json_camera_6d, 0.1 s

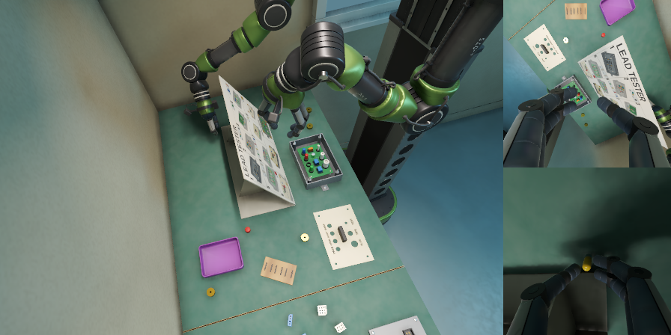R -149 -156 1165, 19 59 78, -19 -76 62, 18, tips 0 -18 146, 12 17 146, -12 17 146. L 76 -99 698, 9 52 85, -92 -29 28, 28, tips 0 23 145, 12 -22 147, -12 -22 147. Base. Camera 926, -9 -52 -85
{"right": {"position": [-0.149, -0.156, 1.165], "rotation": [-0.963, 0.267, 0.030, -0.191, -0.760, 0.622], "gripper": 0.018, "thumb": [0.000, -0.018, 0.146], "index": [0.012, 0.017, 0.146], "middle": [-0.012, 0.017, 0.146]}, "left": {"position": [0.076, -0.099, 0.698], "rotation": [-0.388, 0.805, -0.450, -0.917, -0.287, 0.277], "gripper": 0.028, "thumb": [0.000, 0.023, 0.145], "index": [0.012, -0.022, 0.147], "middle": [-0.012, -0.022, 0.147]}, "base": [0.000, 0.000, 0.000]}

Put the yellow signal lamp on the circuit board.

{"right": {"position": [-0.148, -0.156, 1.165], "rotation": [-0.963, 0.267, 0.030, -0.191, -0.760, 0.621], "gripper": 0.009, "thumb": [0.000, -0.013, 0.146], "index": [0.012, 0.013, 0.146], "middle": [-0.012, 0.012, 0.146]}, "left": {"position": [0.077, -0.099, 0.698], "rotation": [-0.388, 0.805, -0.449, -0.917, -0.287, 0.277], "gripper": 0.028, "thumb": [0.000, 0.023, 0.145], "index": [0.012, -0.022, 0.147], "middle": [-0.012, -0.022, 0.147]}, "base": [0.000, 0.000, 0.000]}
